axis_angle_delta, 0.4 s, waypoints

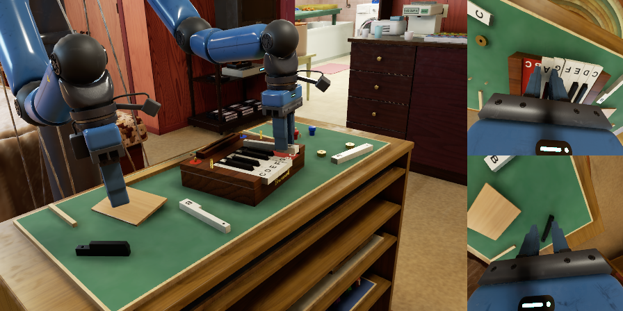R 561 -343 113, 14 1 -99, 85 -52 11, 28. L 671 36 98, 5 0 -100, 1 -100 0, 20. Base. Camera 1075 -720 423, -54 75 -38, 82 57 -5

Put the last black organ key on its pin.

right position: -0.7 -3.2 -3.8; rotation: 0.05 0.23 -0.97 27.5
left rotation: -0.23 -0.11 0.97 0.5; gripper: 0.0
base: 0.0 0.1 0.0
